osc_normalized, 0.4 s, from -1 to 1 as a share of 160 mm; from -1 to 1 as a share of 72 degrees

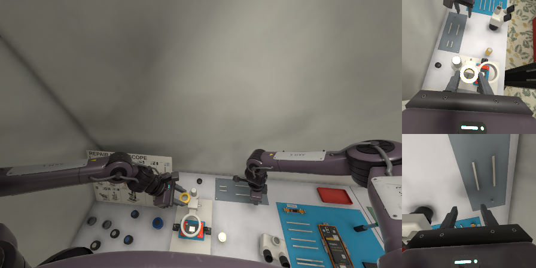R 414 -242 93, -4 -25 -97, 98 -18 0, 55. L 334 100 229, 5 -55 -83, -99 -10 1, 40. Base. Head 5 48. Camera 135 8 837, 67 6 -74, 9 -100 0

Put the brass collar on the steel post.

[0.000, -0.003, -0.001, 0.000, 0.000, 0.000, 0.01, 0.226, -0.183, 0.127, -0.012, -0.007, -0.071, 0.45, 0.000, 0.000, 0.000, 0.000, 0.000]
